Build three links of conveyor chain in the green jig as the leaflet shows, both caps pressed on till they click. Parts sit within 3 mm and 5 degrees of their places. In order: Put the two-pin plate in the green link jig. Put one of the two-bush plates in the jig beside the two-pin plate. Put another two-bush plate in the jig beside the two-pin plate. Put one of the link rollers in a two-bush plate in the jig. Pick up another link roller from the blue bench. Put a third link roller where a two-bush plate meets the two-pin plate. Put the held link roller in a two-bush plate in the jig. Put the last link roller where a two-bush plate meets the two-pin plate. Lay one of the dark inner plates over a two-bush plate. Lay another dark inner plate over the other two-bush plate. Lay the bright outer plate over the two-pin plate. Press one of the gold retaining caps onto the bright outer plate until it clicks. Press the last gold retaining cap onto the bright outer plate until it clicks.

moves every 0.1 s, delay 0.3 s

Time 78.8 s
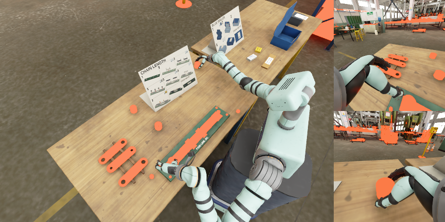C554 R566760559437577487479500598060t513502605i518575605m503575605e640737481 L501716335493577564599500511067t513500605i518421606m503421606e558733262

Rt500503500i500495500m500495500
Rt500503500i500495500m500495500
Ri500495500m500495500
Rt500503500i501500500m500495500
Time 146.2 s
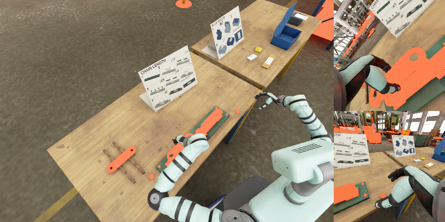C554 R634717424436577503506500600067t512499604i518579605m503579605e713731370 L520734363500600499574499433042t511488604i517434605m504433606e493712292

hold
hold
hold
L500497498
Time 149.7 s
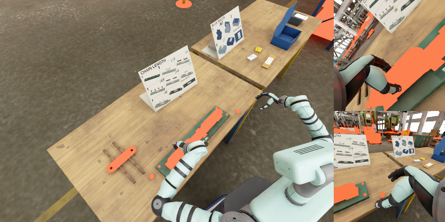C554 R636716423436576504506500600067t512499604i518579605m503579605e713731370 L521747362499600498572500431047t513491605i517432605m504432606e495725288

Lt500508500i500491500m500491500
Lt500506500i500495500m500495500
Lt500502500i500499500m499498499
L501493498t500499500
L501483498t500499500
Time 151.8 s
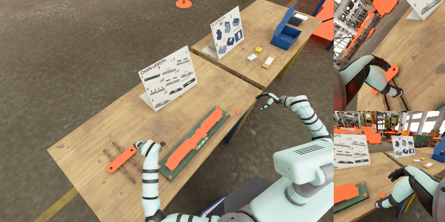C554 R636716423436576504506500600067t512499604i518579605m503579605e713731370 L462740358501600499572499430062t512498605i517423606m503424605e490721273

L463513497
L479516498
L492513498
L498506499
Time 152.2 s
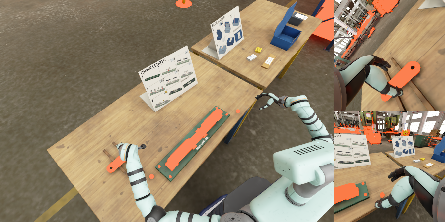C554 R636716423436576504506500600067t512499604i518579605m503579605e713731370 L442743357501600499572499430062t512498605i517423606m503424605e490719277

hold
hold
hold
hold
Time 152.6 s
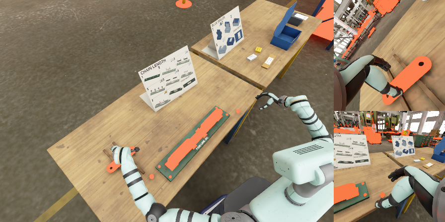C554 R636716423436576504506500600067t512499604i518579605m503579605e713731370 L435749356500600499572500430062t512498605i517423606m503424605e491720279

L501507499501500500500
L502516500
L502521500
L501523499
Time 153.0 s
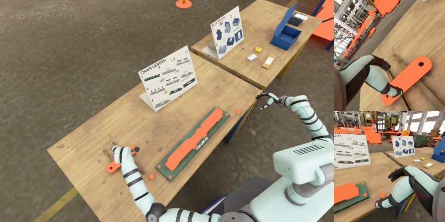C554 R636716423436576504506500600067t512499604i518579605m503579605e713731370 L435749356500600500572500430062t512498605i517423606m503424605e491720279

L501519499
L501513499
L501506499
hold
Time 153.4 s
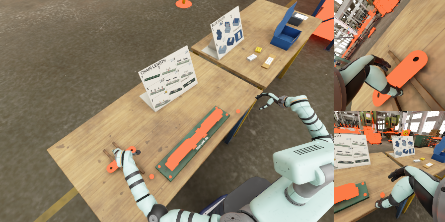C554 R636716423436576504506500600067t512499604i518579605m503579605e713731370 L436760357500600500572500430062t512498605i517423606m503424605e492725278

hold
Lt500498500i501501500m500503500
Lt500495500i501504500m500505500
Li500504500m500505500
Lt500496500i500504500m500505500
Lt500496500i500504500m500505500
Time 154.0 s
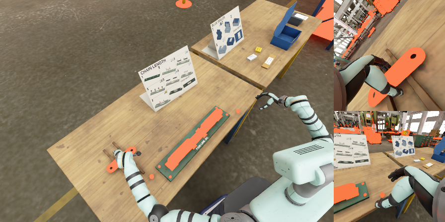C554 R636716423436576504506500600067t512499604i518579605m503579605e713731370 L436762357500600500572500430062t513498605i517423606m503424605e493725278

Lt500496500i500504500m500505500
Lt500496500i500504500m501500500
Lt500496500i500505500m500499500
Lt500501500
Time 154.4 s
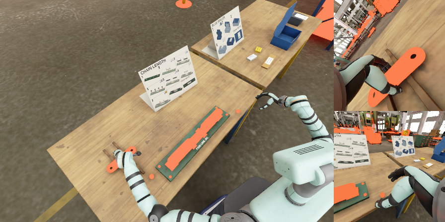C554 R636716423436576504506500600067t512499604i518579605m503579605e713731370 L436762357500600500572500430050t513492605i518429606m503431605e493725278

Lt500493500i500504500m500503500
Lt501479497i499513498m500508499
Lt503465490i499522495m500513497
Lt503463488i499524494m500513497
L500497499t504462487i500526493m500515496
L500495499
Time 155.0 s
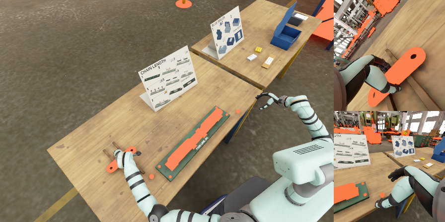C554 R636716423436576504506500600067t512499604i518579605m503579605e713731370 L436762357500600500572500430043t513488605i517433605m503432605e493725278

L500492499m501515496
L501489499
L502486499
L501482498
L501481499
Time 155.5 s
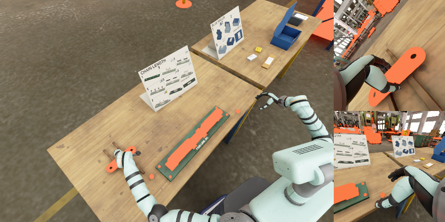C554 R635716423436576504506500600067t512499604i518579605m503579605e713731370 L436760357500600500572500430042t513488605i519433605m504432605e492725278

L501483499
L501489499
hold
hold
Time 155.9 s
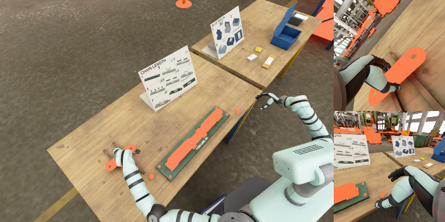C554 R636716423436576504506500600067t512499604i518579605m503579605e713731370 L436755356500600500572500430042t513488605i519433605m504432605e491723278

hold
hold
L502496499
hold
L502497499
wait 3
L510495505500499499500
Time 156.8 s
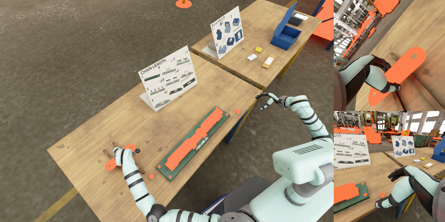C554 R635716423436576504506500600067t512499604i518579605m503579605e713731370 L436753356500600500572500430042t513488605i519433605m504432605e491722278

L520493511500499497500
L530492516500500496500
L537491520499500496500
L541490522499500495500
L545489524499500495500
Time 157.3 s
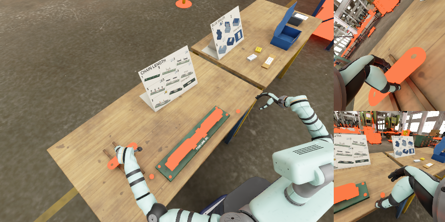C554 R635716423436576504506500600067t512499604i518579605m503579605e713731370 L440753359502600500572499431042t513488605i519433605m504432605e492723279

L546489524499500495500
L546489523499500495500
L547489522499500495500
L547489521499499496500
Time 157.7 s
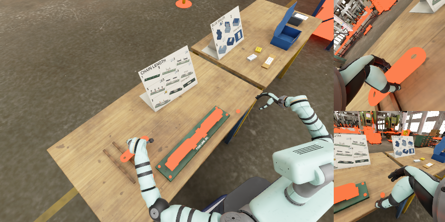C554 R636716423436576504506500600067t512499604i518579605m503579605e713731370 L460750370510600499572492431042t513488605i519433605m504432605e495724287

L547489519499499497500
L547487518499500498500
L549487515498500498500
L550487512498500499500
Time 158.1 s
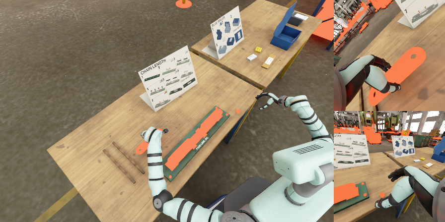C554 R636716423436576504506500600067t512499604i518579605m503579605e713731370 L481746380516599497572487432042t513488605i519433605m504432605e499724296

L550486510499500501500
L550485508499499502500e517498523
L550485506500499503500t505463486i498526493e517497522
L551485504501500504500
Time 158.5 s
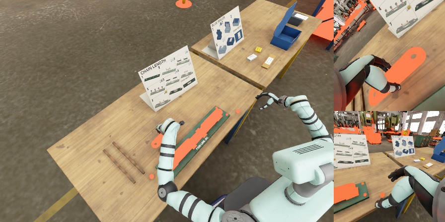C554 R636716423436576504506500600067t512499604i518579605m503579605e713731370 L500742386517598495572484433042t513488605i519433605m504432605e503723303

L551485501501501506500
L551485499502501507500
L548488498503500507500e511481518
L541494498502500506500e507475515
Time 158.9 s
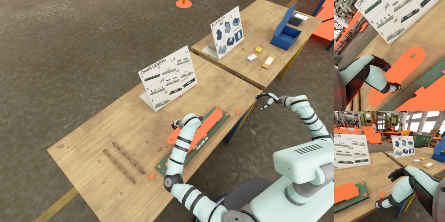C554 R636716423436576504506500600067t512499604i518579605m503579605e713731370 L526736390511599495574489433042t515488605i518433605m504433605e511720314

L526503498501500503500e504482509
L513510498501500501500e503496503
L504507498t501463487
hold
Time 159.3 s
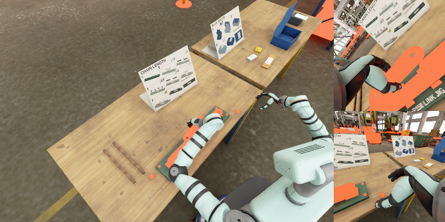C554 R636716423436576504506500600067t512499604i518579605m503579605e713731370 L545734390500600499574499433042t515488604i518433605m504433605e514712321

L500497498
hold
hold
hold
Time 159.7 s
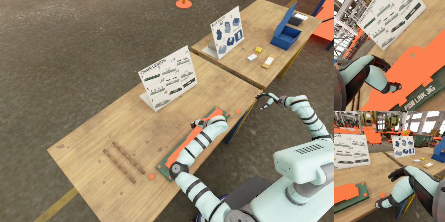C554 R636716423436576504506500600067t512499604i518579605m503579605e713731370 L547737390500600500574500433042t515488604i518433605m504433605e515712321

L499497498
L498497497
Lt501463487
hold
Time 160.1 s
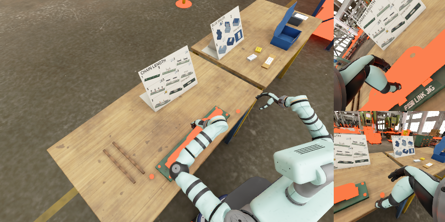C554 R636717423436576504506500600067t512499604i518579605m503579605e713731370 L547737390500600500574500433042t515488604i518433605m504433605e515712321

hold
L500497498500501501500
L500497498500502501500
L500498498500503501500
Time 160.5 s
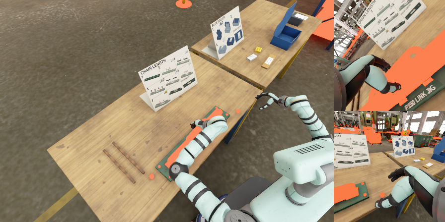C554 R636716423436576504506500600067t512499604i518579605m503579605e713731370 L546737389500600500574500433042t514488604i518433605m504433605e514713320

L500498498500503501500
L500501498500502500500
L500504498
L500505498
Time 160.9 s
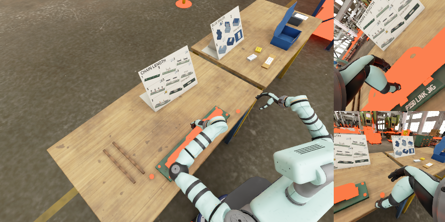C554 R636716423436576504506500600067t512499604i518579605m503579605e713731370 L546737389498600499572501430042t513488604i518433605m504433605e514713320

L500504498
L500501498
hold
hold
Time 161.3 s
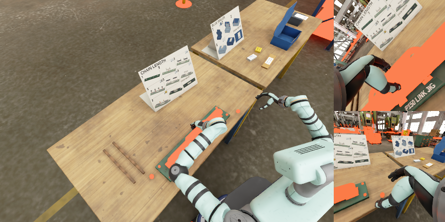C554 R636716423436576504506500600067t512499604i518579605m503579605e713731370 L546740389498600499571501429042t513488604i518433605m504433605e514716319

L500497498501499500500t501463487
L501498499501498499500
hold
hold
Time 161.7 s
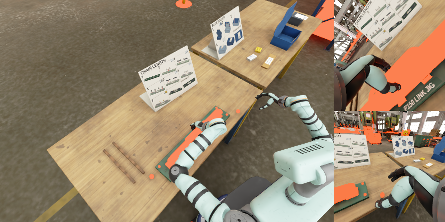C554 R636716423436576504506500600067t512499604i518579605m503579605e713731370 L546741389498600500571501430042t513488604i518433605m504433605e514716319

L500499498
L500501498
L500502498
L500502498
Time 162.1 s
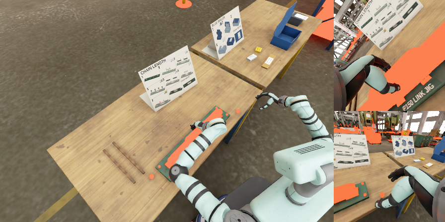C554 R636716423436576504506500600067t512499604i518579605m503579605e713731370 L547741389499600500572500431042t511488604i518433605m504433605e514716319

L499501498
hold
hold
hold
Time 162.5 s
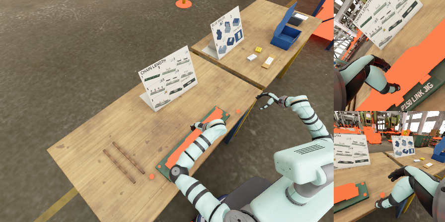C554 R636716423435576504506500600067t512499604i518579605m503579605e713731370 L547743389499600500572500431042t511488604i518433605m504433605e515717319

L500498498500502501500
L499499498499503501500t504462487
L499500498499502501500
L499502498
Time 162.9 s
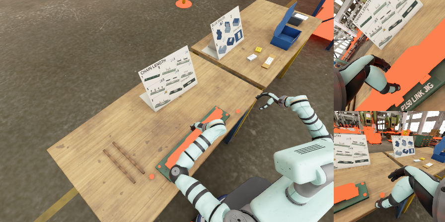C554 R636716423436576504506500600067t512499604i518579605m503579605e713731370 L547743389499600500572501430042t512488604i518433605m504433605e514717319

L500503498
L501502497
L500499497
L500498498
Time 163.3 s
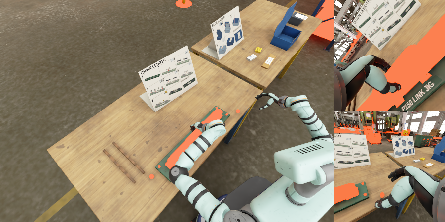C554 R636717423436576504506500600067t512499604i518579605m503579605e713731370 L546745389498600499570501429042t514488604i518433605m504433605e514718318

hold
hold
L500498498t500471493i500520496m500511498
Lt500490499i500507500m500504500
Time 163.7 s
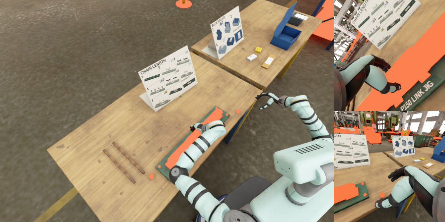C554 R636716423436576504506500600067t512499604i518579605m503579605e713731370 L546746389498600499570501429042t514488604i517433605m504433605e515719318

Lt500501500i500499500m500499500
Lt500501500i500499500m500499500
Lt500501500i500499500m500498500
Lt500502500i500498500m500498500
Lt500506499i500495499m500495499
Lt499510499i500489499m500490499
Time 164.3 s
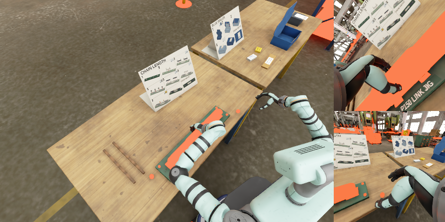C554 R636716423436576504506500600067t512499604i518579605m503579605e713731370 L546746389498600499570501429047t514490605i518431606m503431606e515719318

L500499498t499507500i500492500m500493500
Lt499503500i500497500m500498500
L500497498i500502500
L500489498t500499500i500503500
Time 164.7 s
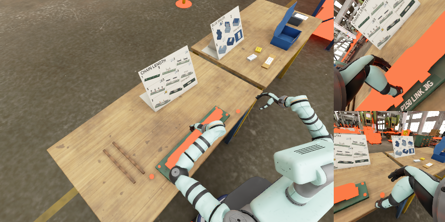C554 R636716423436576504506500600067t512499604i518579605m503579605e713731370 L546746389498600499570501429062t514497604i518423605m503424605e515719318

L499480498
L496474496
L491474491
L480482482e483494487
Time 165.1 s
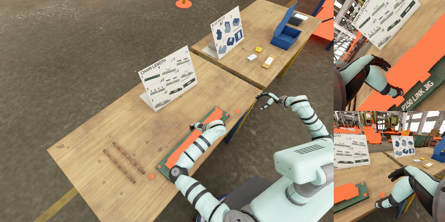C554 R636716423436576504506500600067t512499604i518579605m503579605e713731370 L546742389498600499570501429063t513498604i518423605m503423605e514716319

L470492474500499500500e476502476
L464497469500498499500e473504468
L462498466e473504463
L461499466500498500500e476505461
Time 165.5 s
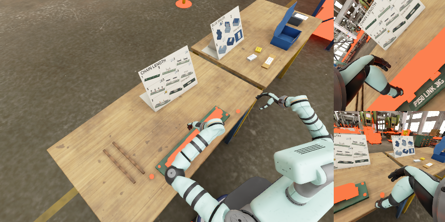C554 R636717423435576504506500600067t512499604i518579605m503579605e713731370 L540735384498600499570501429062t513498604i518424605m503423605e509712316

L461500466e479505459
L461500466499498500500e481505457
L461501466499498500500e484505456
L461501466e487505455
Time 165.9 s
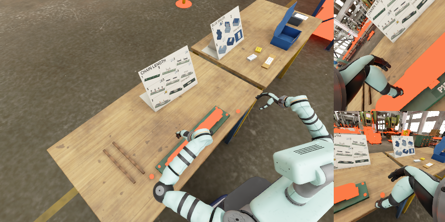C554 R636716423435576504506500600067t512499604i518579605m503579605e713731370 L523734370499600500572501431062t513498604i518424605m503423605e497714300

L461501466500498500500e491504454
L462503466500497500500e494503454
L463504465e497502454
L463507466499497500500e499501455
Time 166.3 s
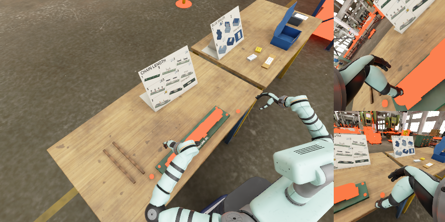C554 R636716423435576504506500600067t512499604i518579605m503579605e713731370 L506735355499600500573501432062t513498604i518424605m503423605e490716280

L464511467500496500500e503503458
L469518470500496500500e506508463
L476523475500497500500
L485523484500498500500
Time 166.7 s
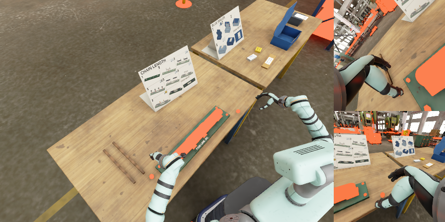C554 R636716423435576504506500600067t512499604i518579605m503579605e713731370 L487739339500600500576500436062t513498604i518424605m503423605e489717254

L493518493
L499509497
L501502499
hold
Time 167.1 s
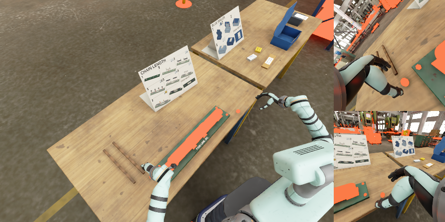C554 R636716423436576504506500600067t512499604i518579605m503579605e713731370 L480749331500600500578500438062t513498604i518424605m503423605e491722244

hold
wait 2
L501499500
hold
hold
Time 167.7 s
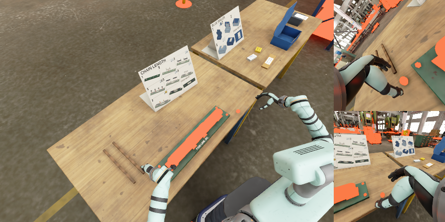C554 R636716423436576504506500600067t512499604i518579605m503579605e713731370 L480750331500600500578500438062t513498604i518424605m503423605e492722244

hold
L500507499500499500500t500493500i500506500m500506500
L500516500i500511500m500511500
L500522500t500494500i500505500m500505500
L500523499t500494500i500505500m500505500
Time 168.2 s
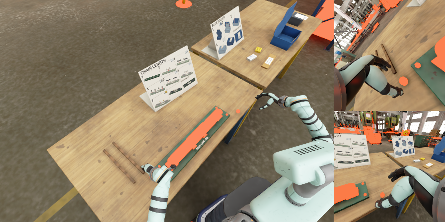C554 R636716423436576504506500600067t512499604i518579605m503579605e713731370 L480750332500600500578500438062t513498604i518424605m503423605e492722244

L500519498t500499500i500501500m500501500
L501513499t500490499i500507499m500504499
L501506499t499498500i500501500m500502500
Lt500493500i500505500m500503500
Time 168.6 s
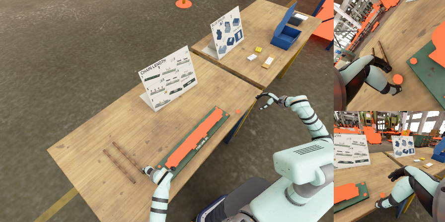C554 R636716423436576504506500600067t512499604i518579605m503579605e713731370 L480759332500600500579500439047t513491604i518432605m503431605e494728243

Lt500502501i500498501m500500501
Li500498500m500499500
Lt500499500i500503500m500503500
Lt500495500i500506500m500505500
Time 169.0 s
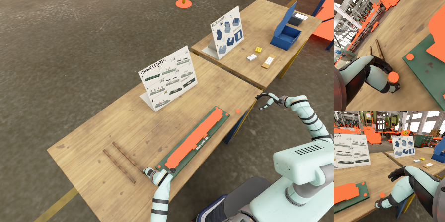C554 R636716423436576504506500600067t512499604i518579605m503579605e713731370 L480763332500600500579500439038t513485604i518436606m503435605e495730243

Li500505500m500505500
Lt500495500i500505500m500505500
Lt500496500i500506500m500505500
Lt500496500m500505500
Lt500496500i500506500m500505500
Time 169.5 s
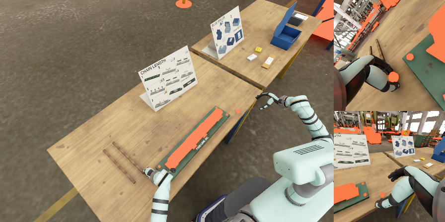C554 R636716423436576504506500600067t512499604i518579605m503579605e713731370 L480763332500600500579500439031t513482605i518440605m503439605e495730243

Lt499500500i500501500m500505500
Lm500505500
Lm500505500
Lt500495499i500504499m500501499
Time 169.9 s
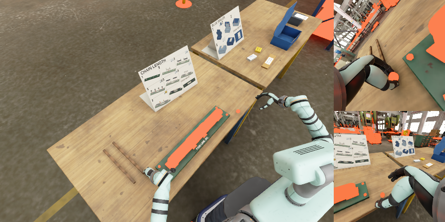C554 R636716423436576504506500600067t512499604i518579605m503579605e713731370 L480763332500600500579500439021t513479605i518445606m503446605e495730243

Lt501489498i500507498m500501499
Lt501485496i500509497m500502498
Lm500504499
Lm500504498
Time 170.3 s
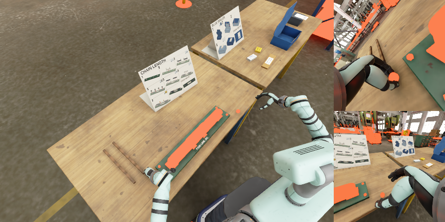C554 R636716423436576504506500600067t512499604i518579605m503579605e713731370 L480763332500600500579500439021t512480605i518446606m503449606e495730243

L500497500t502488497i499509498
L500495500
L501493499
L501491499
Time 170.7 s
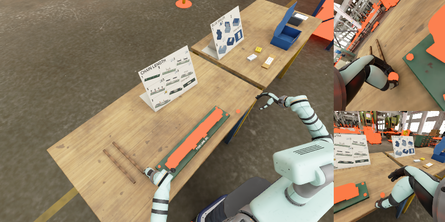C554 R636716423436576504506500600067t512499604i518579605m503579605e713731370 L480763332500600500579500439018t512477604i519447605m503448605e495730243

L500488499
L500486499
L500484499
L500485499
